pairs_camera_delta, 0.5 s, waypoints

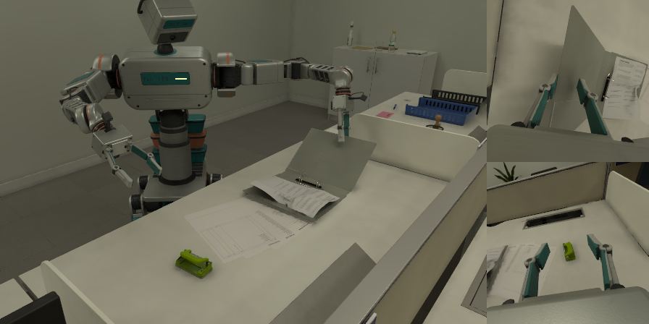R -279 35 1080, 69 64 -35, -65 31 -70, 85. L 432 -103 1671, 3 100 2, -60 3 -80, 44. Camera 728, 0 -91 -41

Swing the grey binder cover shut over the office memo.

R: position x=+0 y=+0 z=+0 | L: position x=-67 y=-47 z=-108 rotation rx=+4.9 ry=+3.4 rz=-4.1 grip=-12
